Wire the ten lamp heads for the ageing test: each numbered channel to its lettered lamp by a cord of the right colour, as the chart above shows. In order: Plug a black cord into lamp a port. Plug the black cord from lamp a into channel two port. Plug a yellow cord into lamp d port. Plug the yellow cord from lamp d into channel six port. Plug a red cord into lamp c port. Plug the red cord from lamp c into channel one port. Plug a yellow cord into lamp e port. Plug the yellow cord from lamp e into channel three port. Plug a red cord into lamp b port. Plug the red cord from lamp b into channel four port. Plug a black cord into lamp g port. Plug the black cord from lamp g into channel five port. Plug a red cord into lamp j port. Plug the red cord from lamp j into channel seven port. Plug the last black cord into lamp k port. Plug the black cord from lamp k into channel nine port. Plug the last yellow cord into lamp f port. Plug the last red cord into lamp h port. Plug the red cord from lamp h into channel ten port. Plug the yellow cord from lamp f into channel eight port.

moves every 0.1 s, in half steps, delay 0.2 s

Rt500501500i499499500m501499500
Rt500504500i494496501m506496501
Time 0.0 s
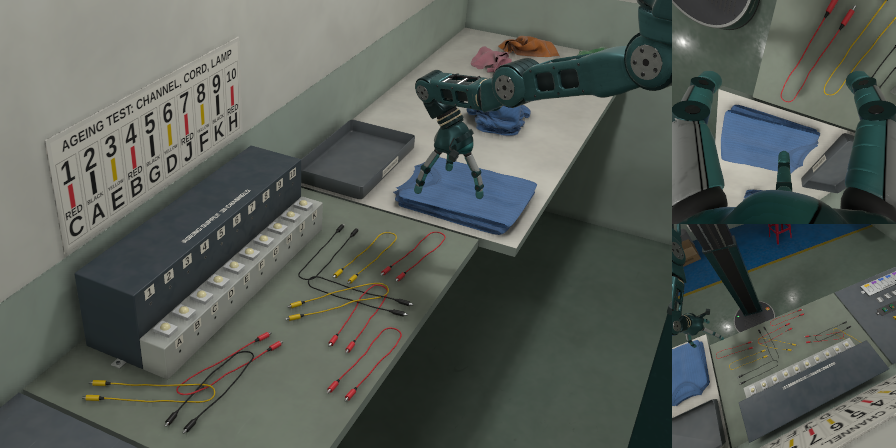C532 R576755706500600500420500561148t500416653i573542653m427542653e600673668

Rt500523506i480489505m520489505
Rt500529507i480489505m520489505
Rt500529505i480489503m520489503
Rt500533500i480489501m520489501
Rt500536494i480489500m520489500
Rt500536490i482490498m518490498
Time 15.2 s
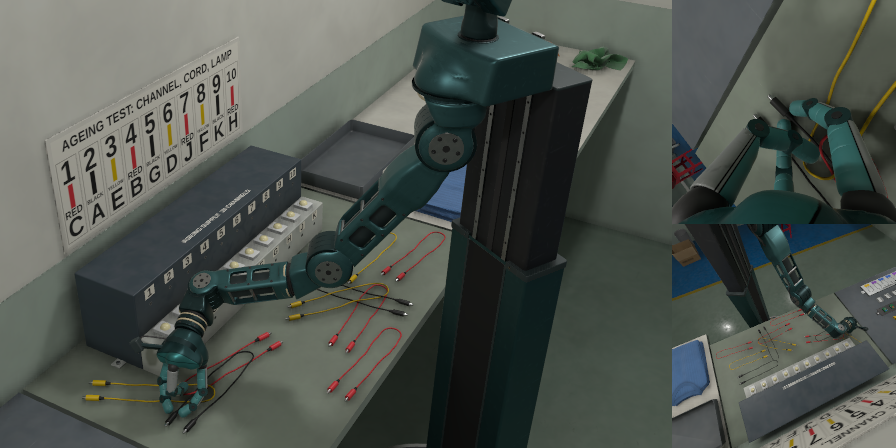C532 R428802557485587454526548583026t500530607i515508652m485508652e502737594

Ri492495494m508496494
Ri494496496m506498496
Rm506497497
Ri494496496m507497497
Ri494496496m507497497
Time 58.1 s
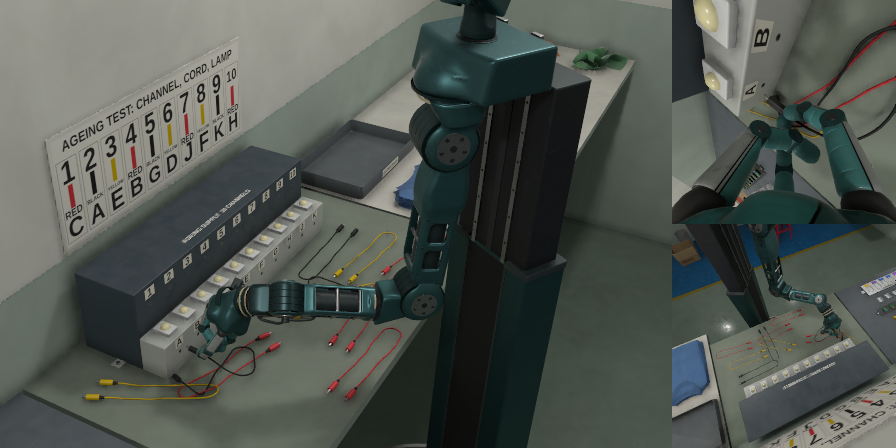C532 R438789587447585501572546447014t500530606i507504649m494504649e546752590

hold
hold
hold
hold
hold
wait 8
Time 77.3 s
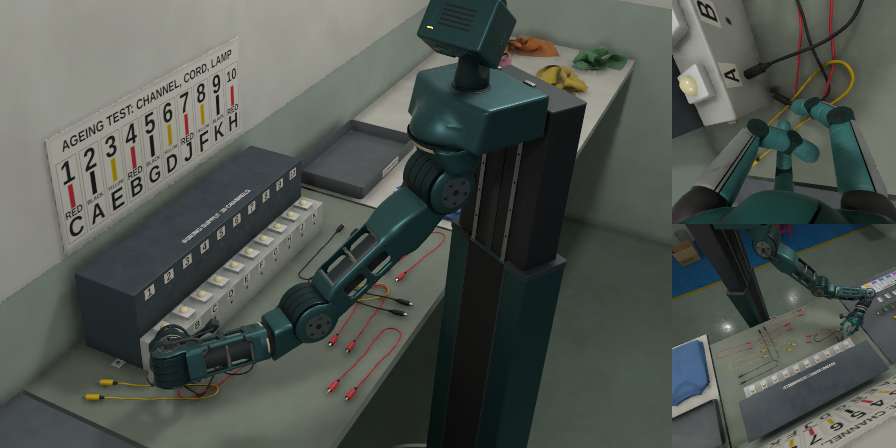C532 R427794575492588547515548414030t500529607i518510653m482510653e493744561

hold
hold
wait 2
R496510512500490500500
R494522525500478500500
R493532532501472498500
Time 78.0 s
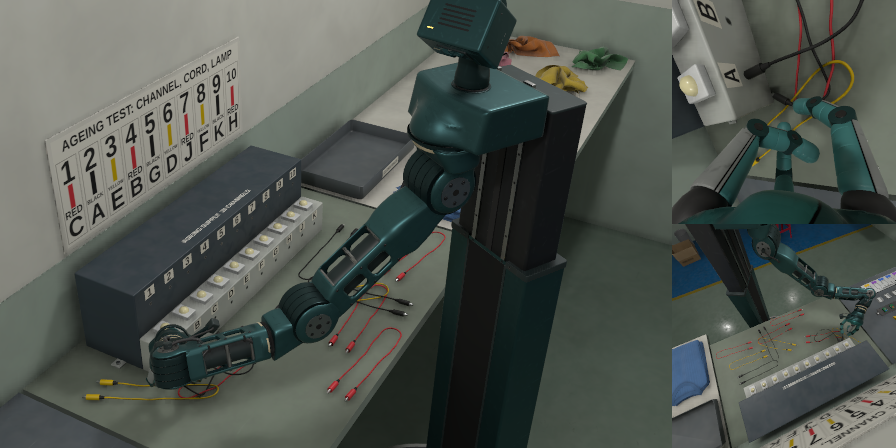C532 R426795575490588547517548414032t500529607i519511653m481511652e493745562

R494534528500474500500
R499528512500484500500
R506520492
R508510479500498500500
R511506476
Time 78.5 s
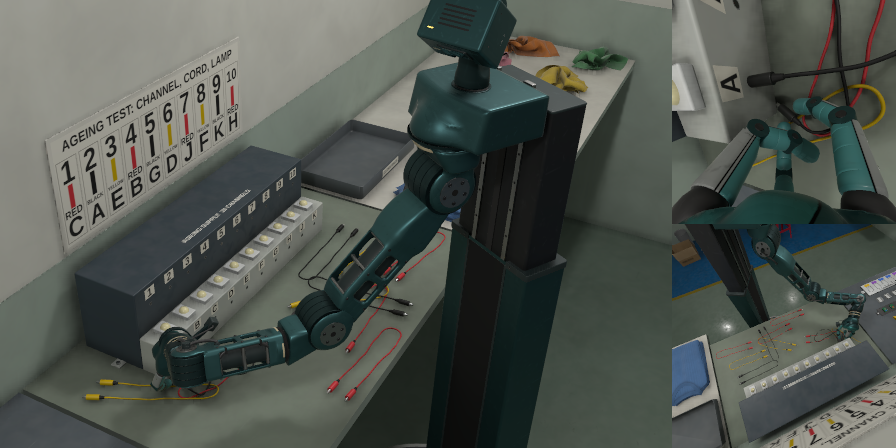C532 R425801580483588545531548418031t500529607i519511653m482510652e500753567

R508510483
R502512494
R500512500
hold
hold
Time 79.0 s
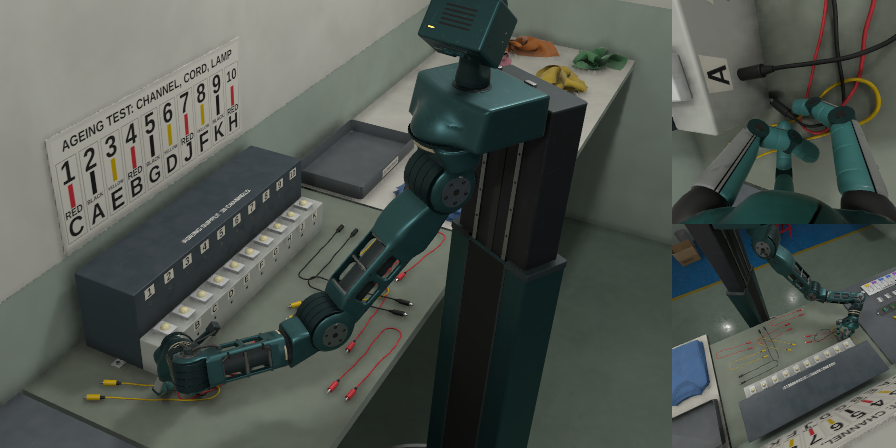C532 R426802578483588545532548418029t500529607i517510652m484509651e500753566

Ri488493496m512493496
R501512498i483490491m516491490
Ri493496497m516491490
Ri487493495m515491489
Ri485491488m514492487
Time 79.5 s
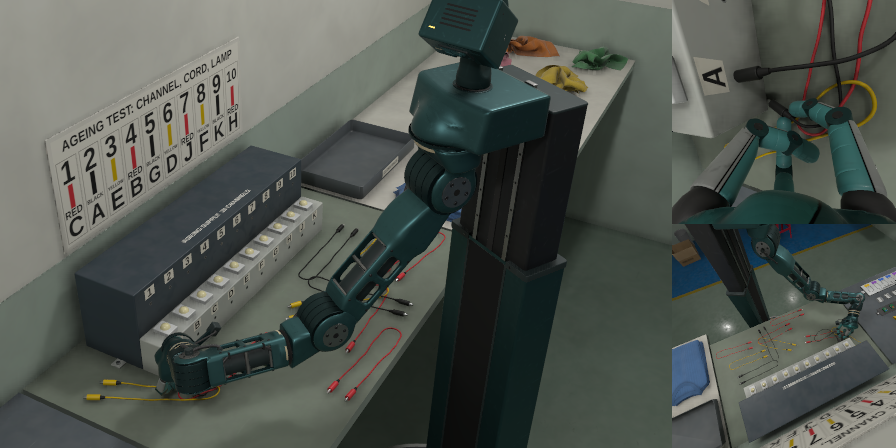C532 R427803578483588545532548418015t500529607i510506649m495503645e500753566

Ri485491489m514492487
Ri485491488m514492487
hold
Rt500500498
Rt500500497m514492487
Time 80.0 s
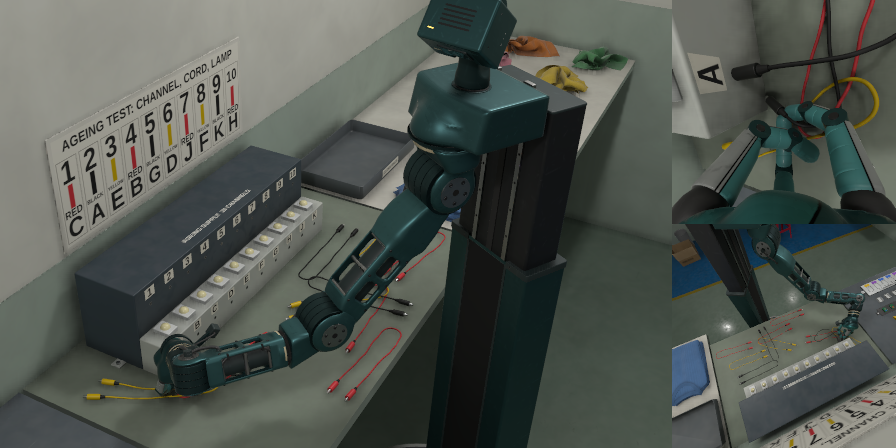C532 R426803578483588545532548418011t500529607i508505647m498501643e500753566

Ri485491488
Rt500500499
Rt500500501
Ri505503504m496502505
Rt500500502i507504506m488507508
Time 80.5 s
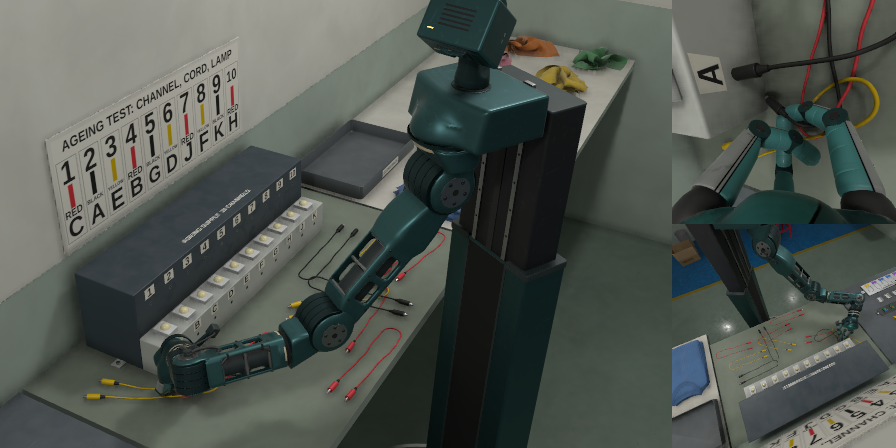C532 R426803578483588545532548418011t500529604i508505647m498501643e500753566

Rt500500502m488507508
Ri508505505m490506506
Ri513508506
Rt500500498i517510506m492505504
Ri518511506m489507505
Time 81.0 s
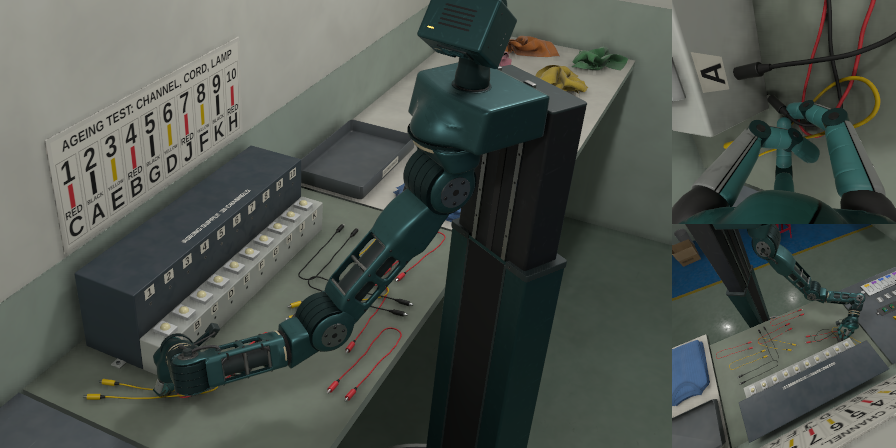C532 R426803578483588545532548418020t500529607i511506650m489507650e500753566

Ri519511506m486508506
Ri519511505m486508505
Ri517510505m486508505
Rt500500501i514508505m486508504
hold
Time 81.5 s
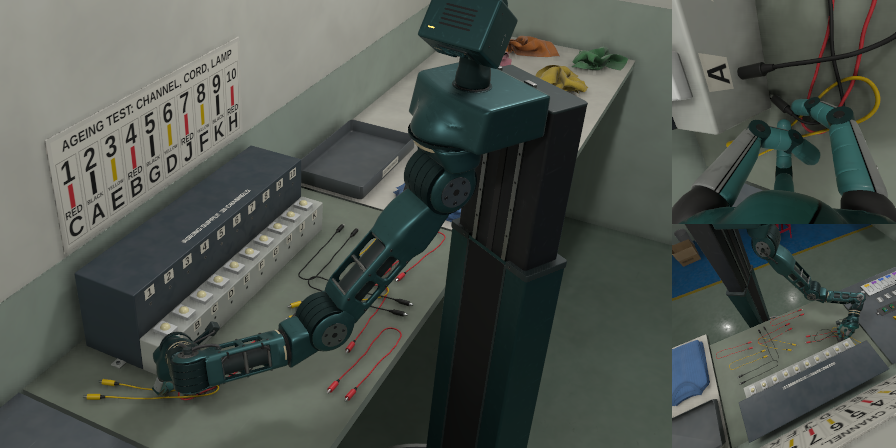C532 R425802578482588545531548418030t500529605i518510653m484510653e500753566

hold
hold
R509500492
R512486484
R512476477
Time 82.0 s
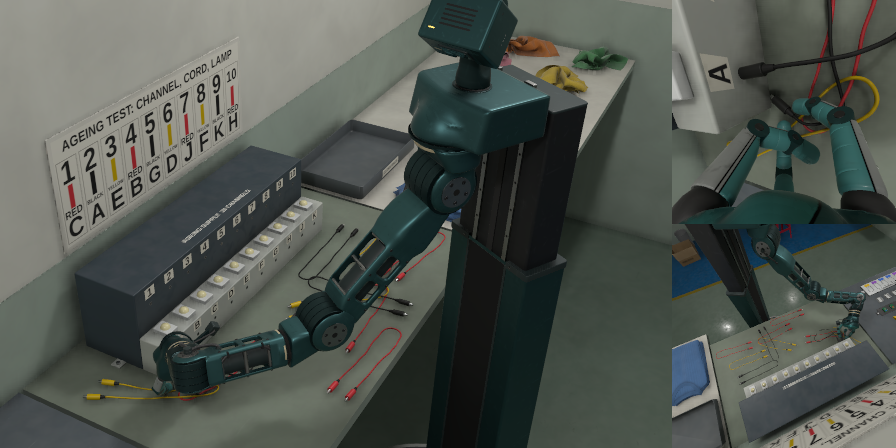C532 R426802578482588545531548418031t500529605i518511653m482510653e500753566

R511470478t500500501i486492494m513492495
R505476486
hold
hold
hold
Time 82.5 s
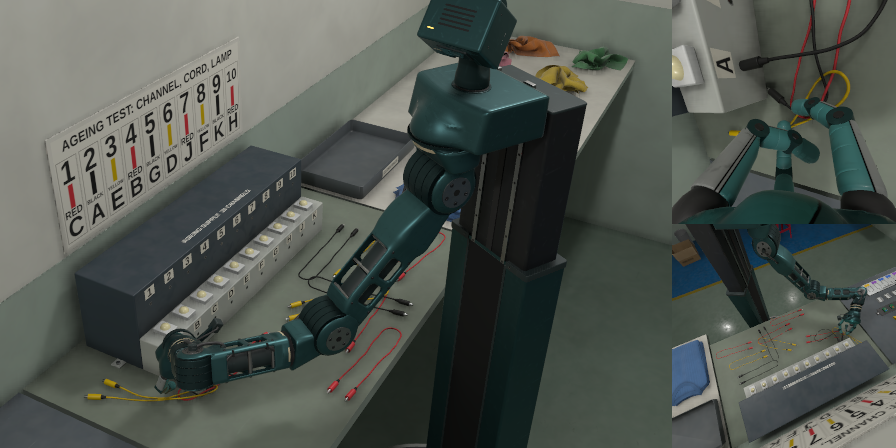C532 R428796573483588545532548418026t500529606i514508652m485509652e502754564

R500500500
hold
Ri505503501m496502500
Rt500500499i507504502m494503501
hold
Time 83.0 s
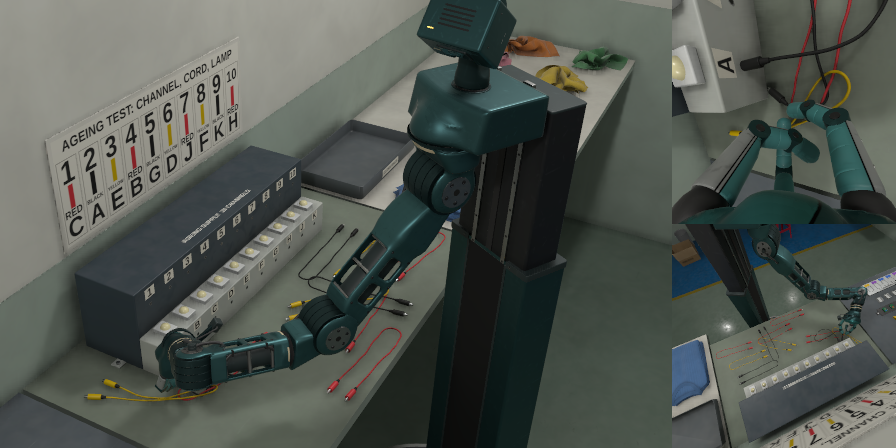C532 R428796574483588545532548418021t500529607i511507650m488507651e502753564

Rt500500501m496502501
Rt500500501i502501501m498501501
hold
hold
hold
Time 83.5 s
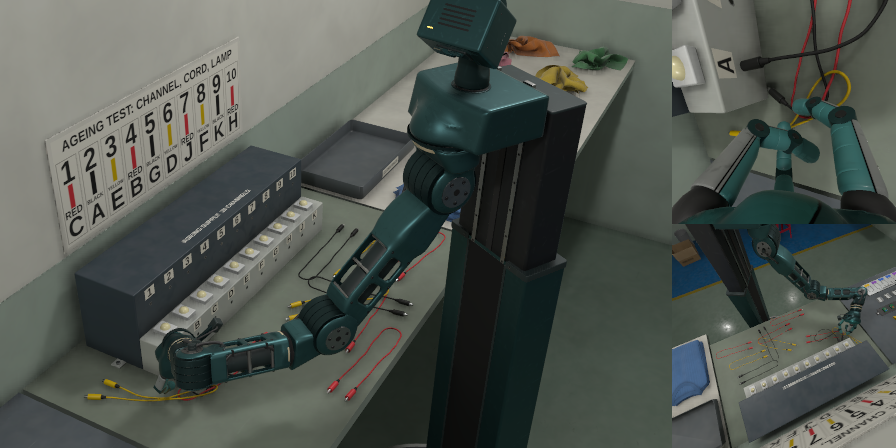C532 R428796574483588545532548418032t500530607i518511652m482511652e502753564

hold
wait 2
R494508518500502500500
R486518535500504500500
R483526542500504500500
R486528532500504500500
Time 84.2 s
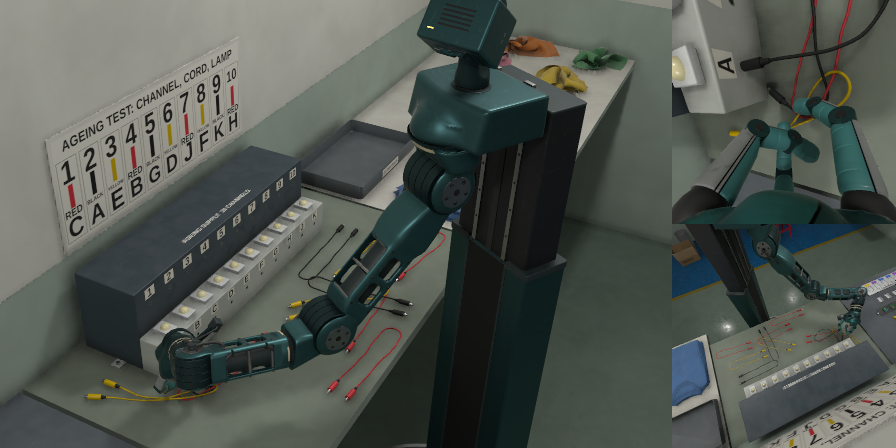C532 R428797575483588545532548418032t500529607i518511653m481511653e501753565

R496522512
R503512490
R508506479
R508504479m498501501
R503508490i503502501m497502501
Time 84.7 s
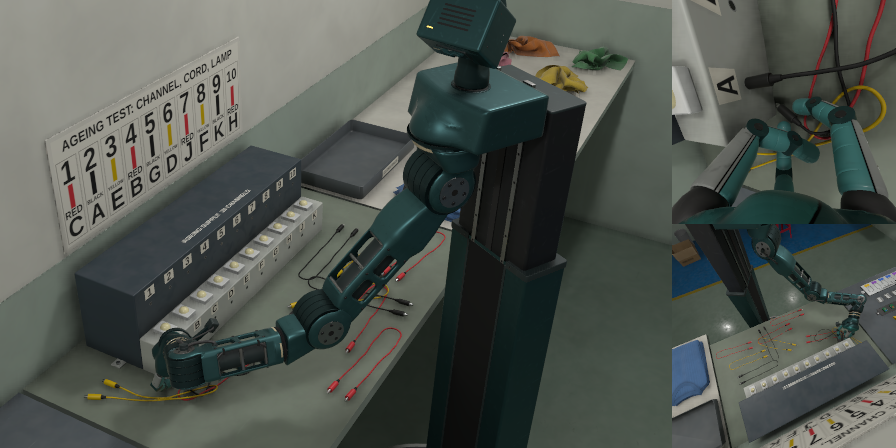C532 R425802580484588545529548417030t500530607i517510652m483510652e499752566

R500510500i505503502m495503502
R499512504i506504502m493504502
Ri508504503m492505503
Ri509505503m490506503
hold
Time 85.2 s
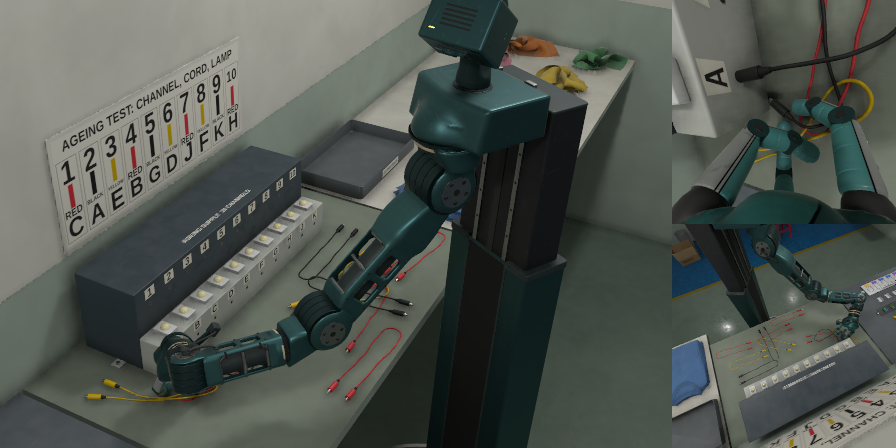C532 R426802578484588545529548417030t500530607i517510652m483510652e499752566

Ri492495501m508495501
Ri486492495m514492495
hold
Ri494496497m506496497
Ri494497497m505497497
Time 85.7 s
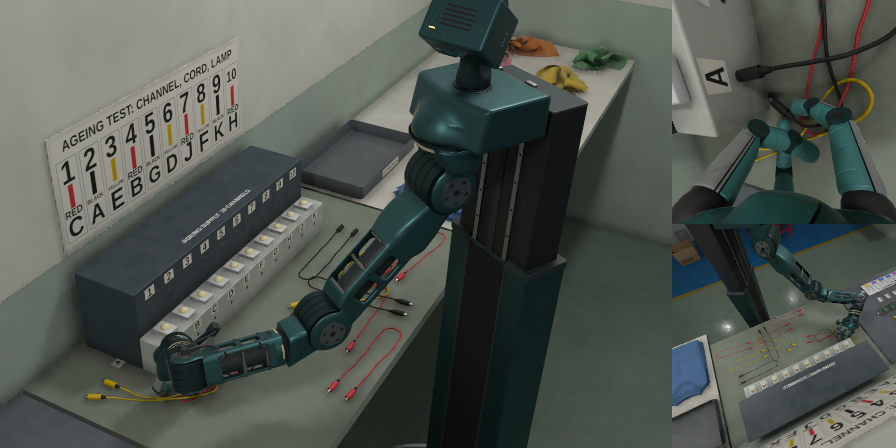C532 R426803578485588545529548417018t500530607i510506650m491505650e499752566

hold
Rt500500499i494496497
Rt500500498
Rt500500499
hold
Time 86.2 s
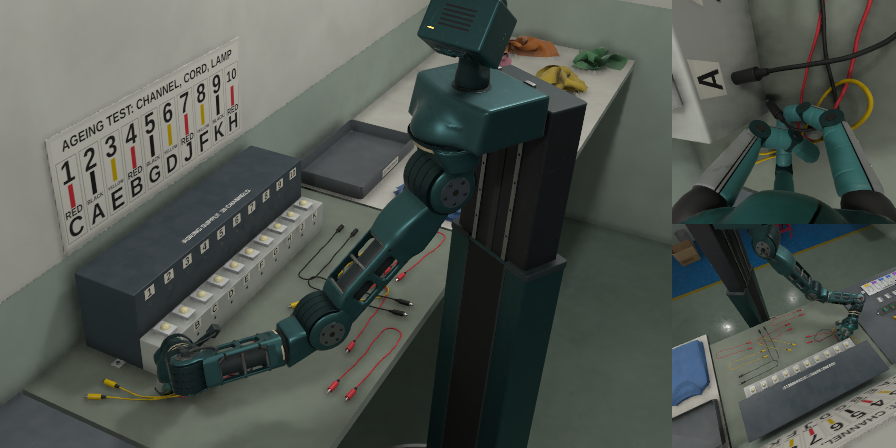C532 R426803579485588545529548417013t500530606i506504648m494504648e499752566

Rt500500501
Rt500500501
hold
hold
Rt500500498i509505504m491505504
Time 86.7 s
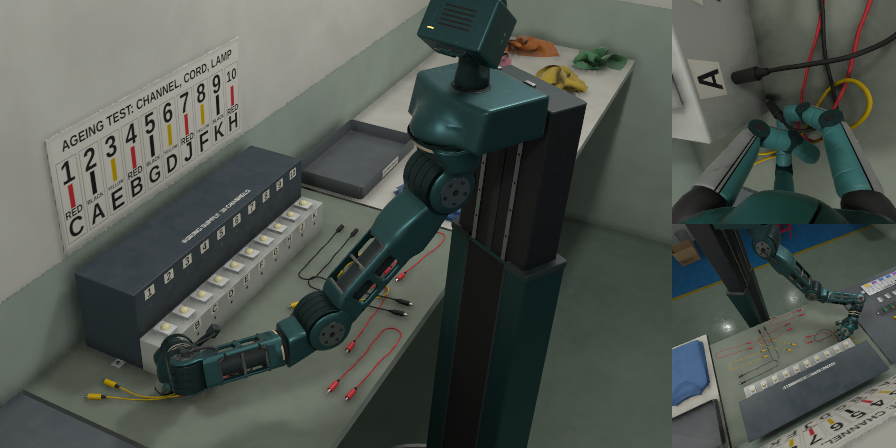C532 R426803579485588545529548417013t500530606i506504649m494504648e499752566

Rt500499498
hold
Ri514508505m487507505
Ri517510505m483510506
Rt500500501i518510506m482511506
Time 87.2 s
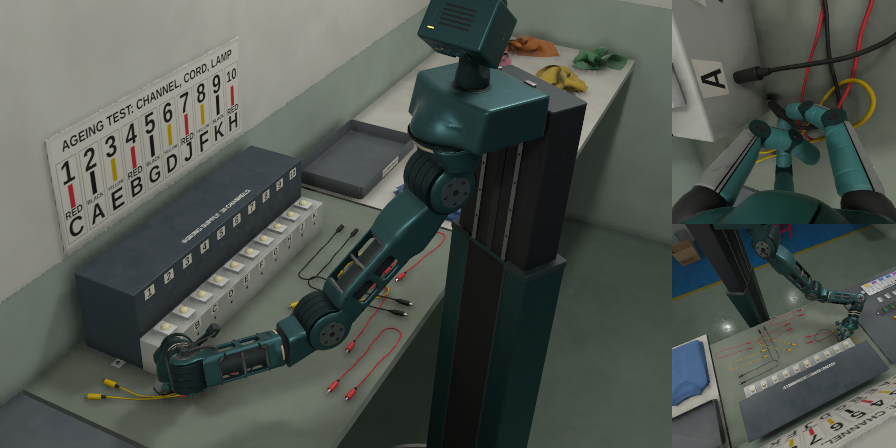C532 R426803579484588545529548417019t500529604i510506650m490506650e499752566

Ri518511506m483510506
Rt500501502i515509505
Ri513507505m488507505
hold
hold
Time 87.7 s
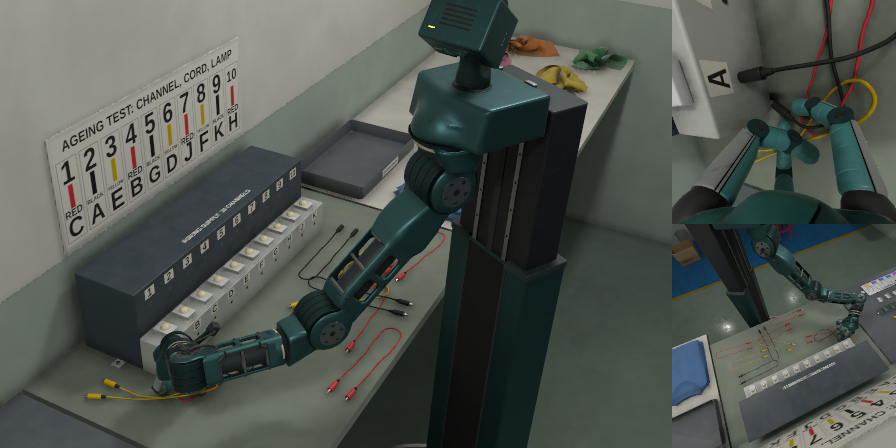C532 R426802579484588545529548417030t500529605i517510652m483510652e499752566

hold
R504500491
R509486482
R510474477i495497498m504497498
R508470479i486492494m514492494
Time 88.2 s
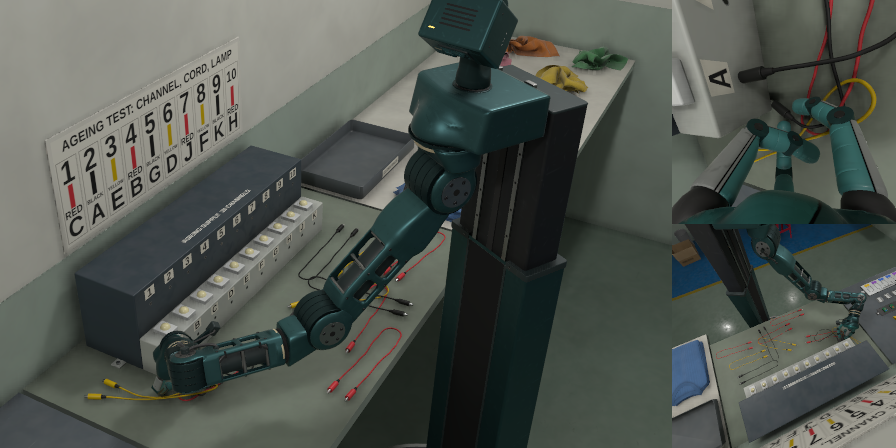C532 R426801578484588545529548417037t500530606i522513655m478513655e500752565

R505476486i489493496
Ri497498499
hold
hold
hold
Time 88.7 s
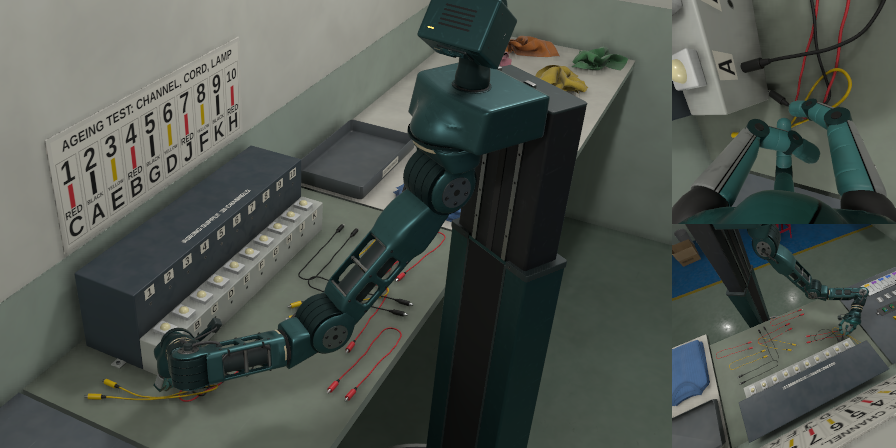C532 R428796574484588545529548417023t500530606i514508652m489506650e500752564

hold
hold
R501502506500492500500
R499506512500484500500
R498512519500476500500
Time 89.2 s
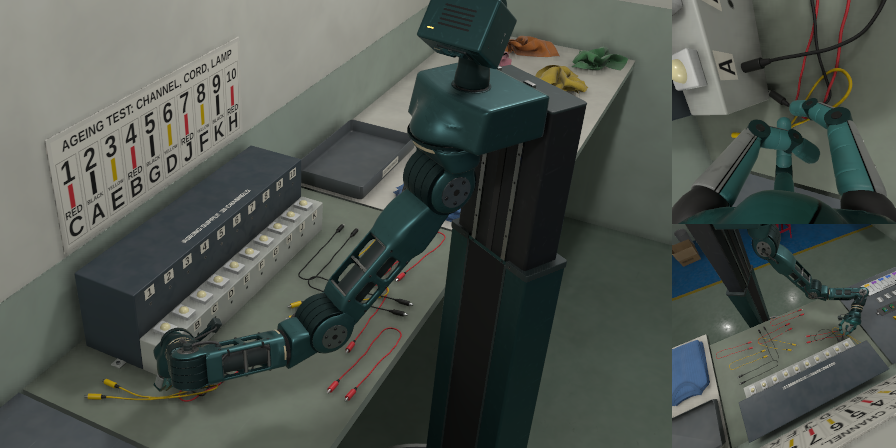C532 R428796574485588545529548417023t500530606i515508652m489506650e500752564

R498514519500474500500
R499520514500482500500t500500499
R498522509499492502500t500499498
R499516504
hold
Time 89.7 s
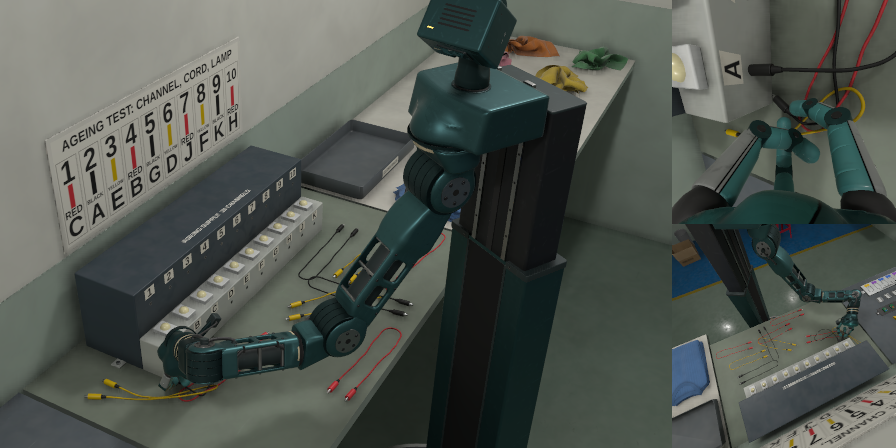C532 R427800578477588542544548424023t500530606i515508652m489506650e507759569

R500502500
Rt500501501
Rt500501502
Ri491495499m512493495
Ri483490490m516491489
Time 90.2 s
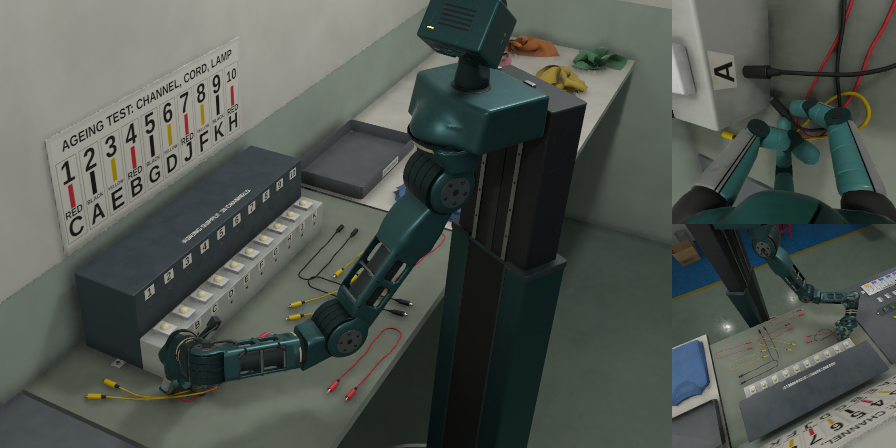C532 R427801578476588541544548424023t500529605i515508652m489506650e507759570

Ri483490490m516491489
Rt500499499i483490490m515491488
Rt500499498m515491487
Rm515492487
Ri487493492
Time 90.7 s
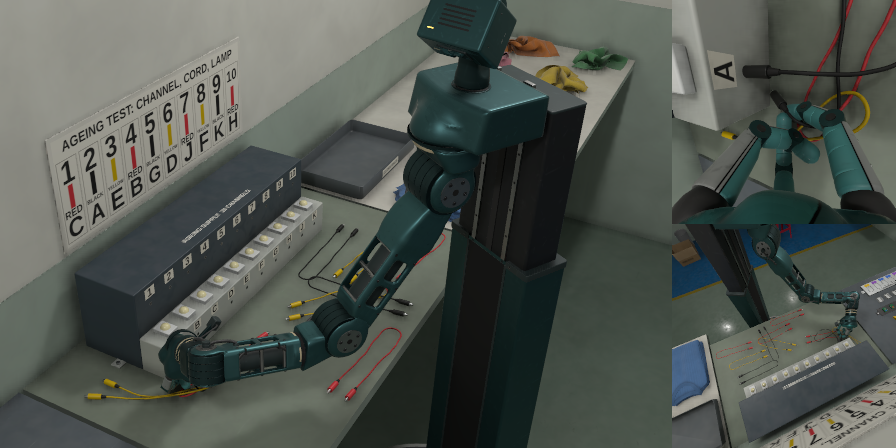C532 R427801578476588541544548424010t500529605i508504650m498501645e507759570

hold
Rt500501501
Rt500501502
hold
hold
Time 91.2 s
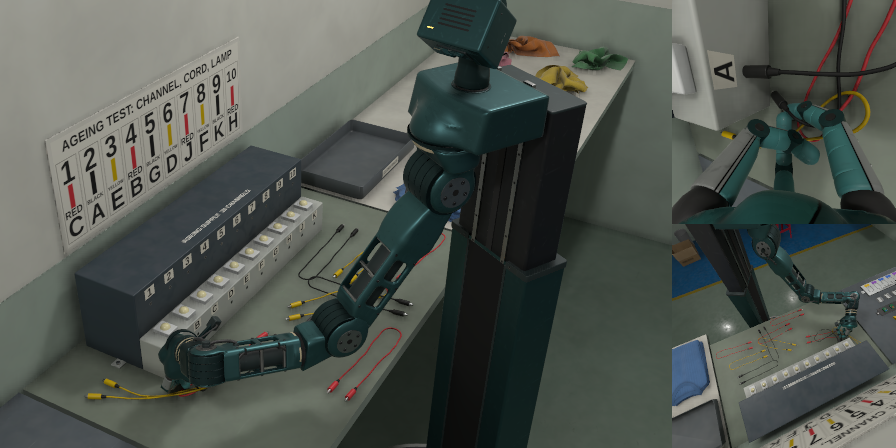C532 R427801578476588541544548424011t500529605i508505651m498501645e507759570

Ri502501499m486508507
Rt500499498i505503501
Ri506503502
hold
Ri503502501
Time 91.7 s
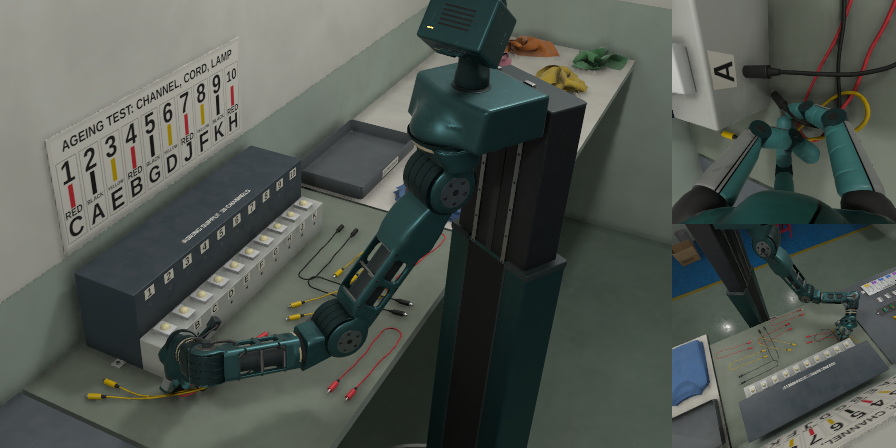C532 R427801578476588541544548424020t500529605i511506650m488507651e507759570

hold
hold
Rt500501501
Rt500501502
hold
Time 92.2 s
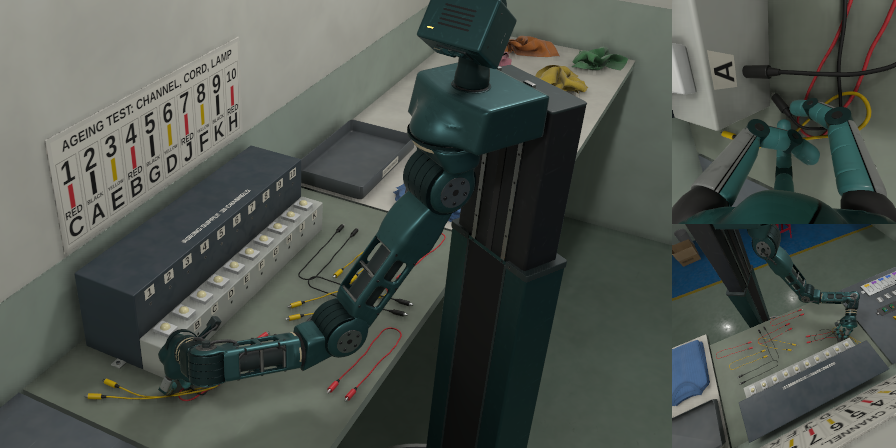C532 R427801578476588541544548424026t500529605i515509652m485509652e507759570

hold
R502486491500504500500
R504474481502510501500
R504466475502514501500
R504470478501514498500
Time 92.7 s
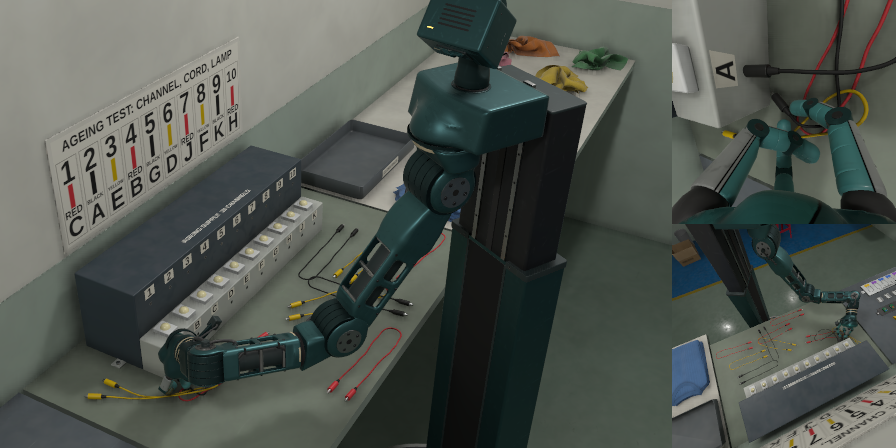C532 R427799577477588542542548423027t500530606i515509652m485509652e507759569

R502480487500510500500
R502492494500504500500
hold
hold
R500510517500494500500
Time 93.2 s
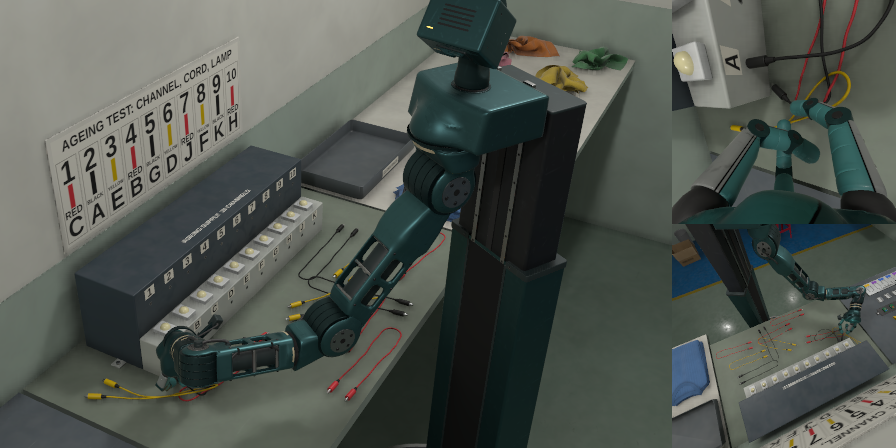C532 R428794573480588544536548420027t500530606i515509652m485509652e504755565

R497518530500490500500
R499526532498490499500
R498526519500494500500
R498522509
R499510502
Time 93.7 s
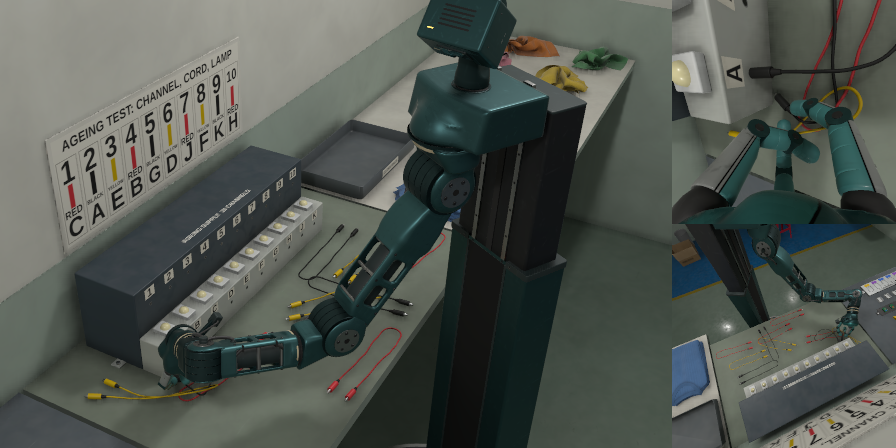C532 R427798578478588542540548422027t500530606i515509652m485509652e506758568

hold
hold
hold
R500500500
Ri491495499m509495499
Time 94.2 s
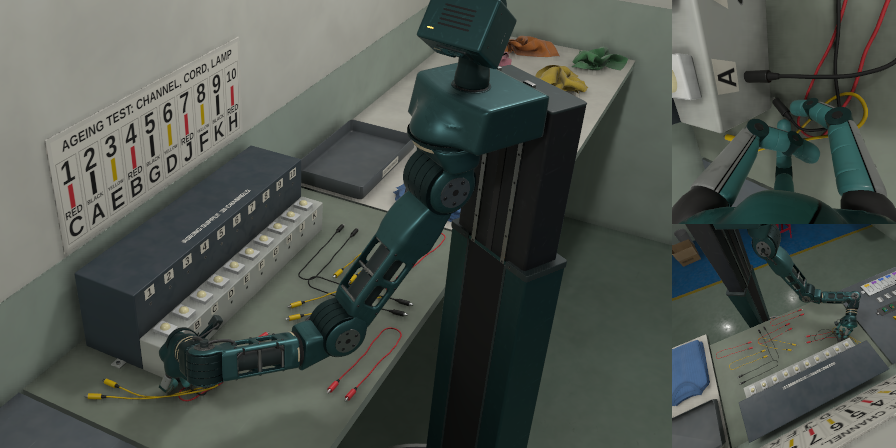C532 R427800579478588543541548422027t500530606i515509652m485509652e507759569

Ri483490490m517490490
Ri483490490m517490490
Ri484491489m516491489
Ri484491489m516491489
hold
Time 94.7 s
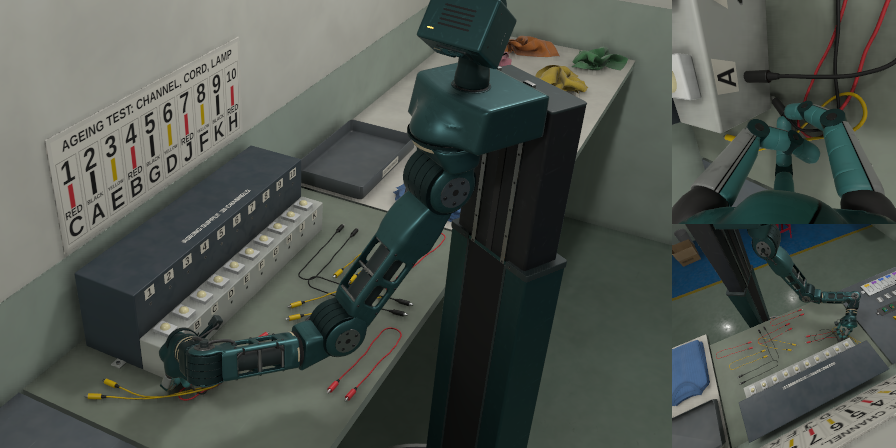C532 R427800579478588543541548422017t500530606i509505650m491505650e507759569

Rt500500499
Rt500499498
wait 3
R517498490
R537492481
R560474467
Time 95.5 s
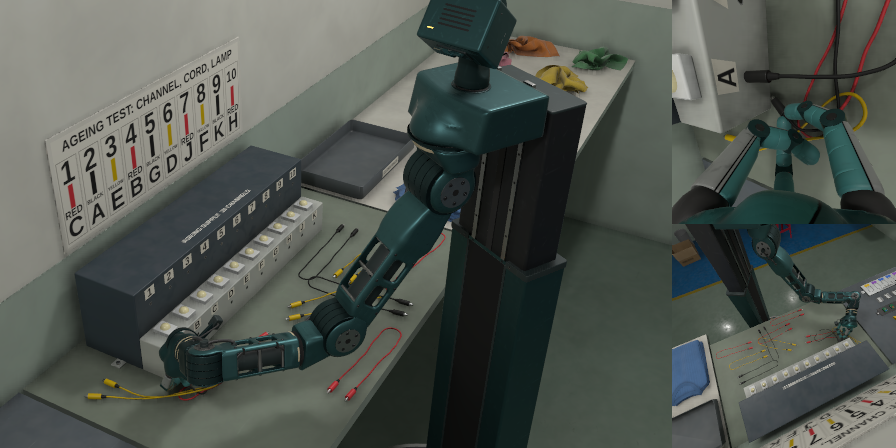C532 R427800579478588543541548422016t500529604i509505650m491505650e507759569

R570454467500498500500
R551434499506486502500
R522424537511474506500
R503420570516464509500
R496424585518458513500
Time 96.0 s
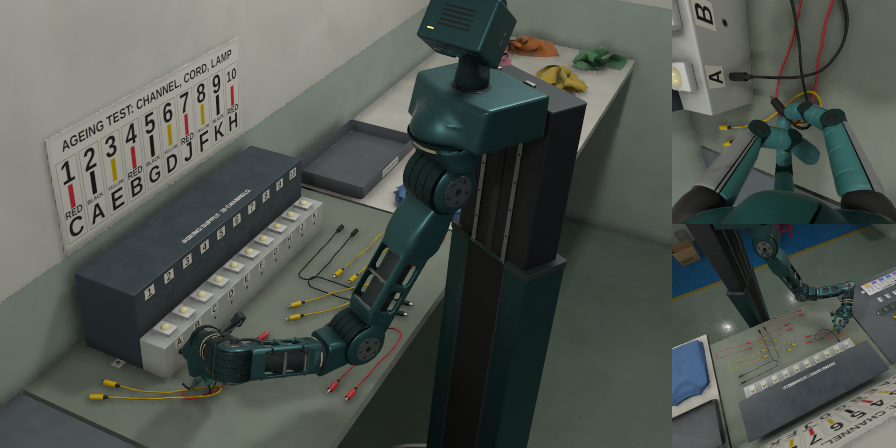C532 R440792573475587543543549425016t500529605i509505650m491505650e517764569

R495424596518454516500
R494424598518452519500
R487430593516456519500
R480444583512464517500
R473468560508478513500
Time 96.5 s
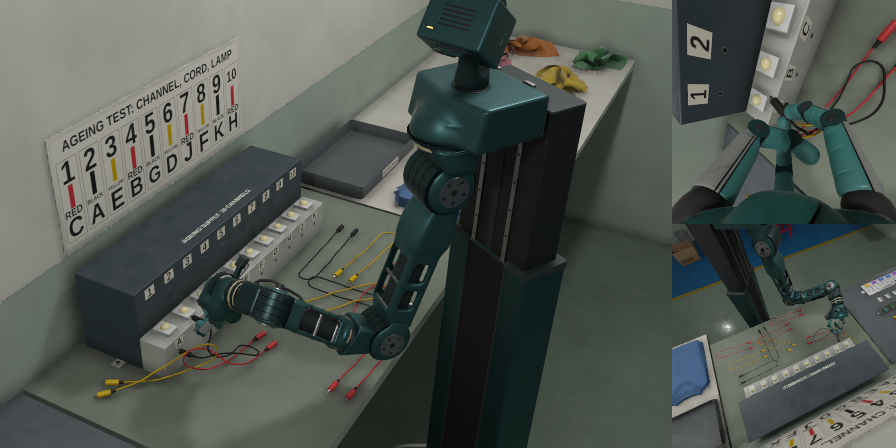C532 R439772594450577540560564452016t500529604i508505650m491505650e531772583

R471490536
R478502516502496501500
R488502506
hold
hold
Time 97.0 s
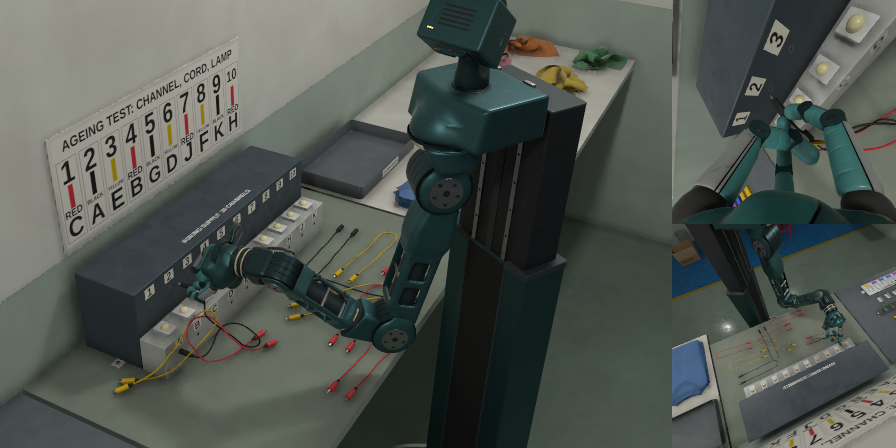C532 R433764608437570534562571467016t500529605i508505650m491505650e534773589

hold
hold
hold
R496504505504502508500
R491510508506502512500
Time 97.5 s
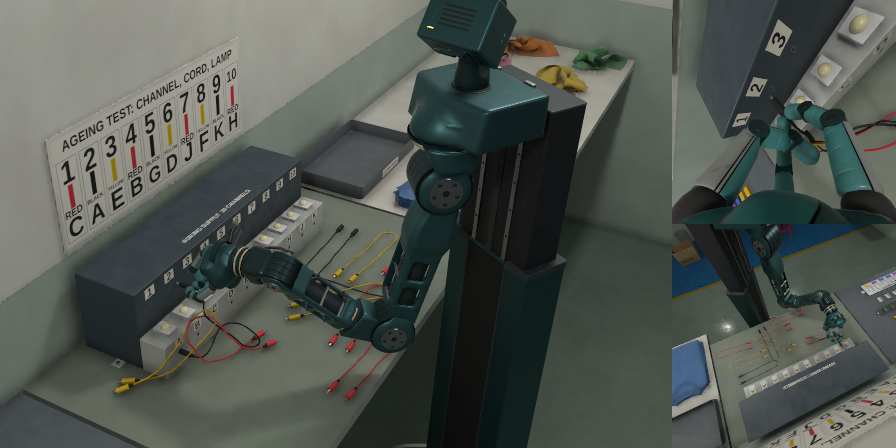C532 R432764608437570534562571467016t500529604i508505650m491505650e534773589

R490520507504502511500
R491524506502500507500
R491518506
R491508506
R488500506
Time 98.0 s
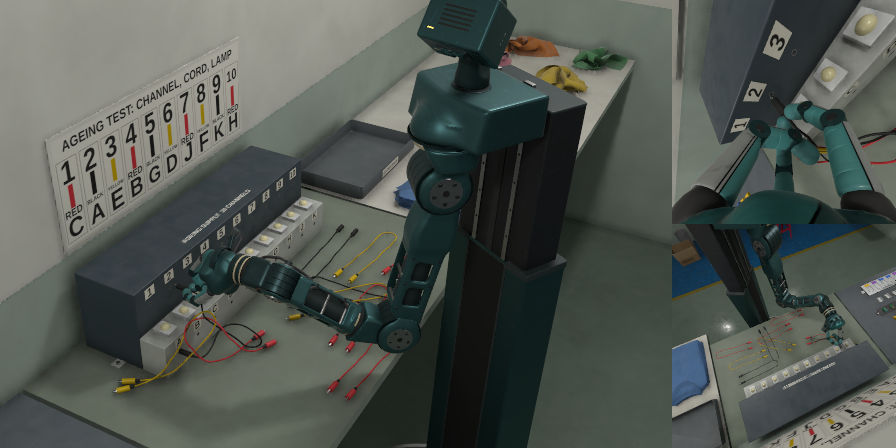C532 R430768609433564537556577469016t500529605i508505650m491505650e537773589

R489500504
hold
hold
hold
hold
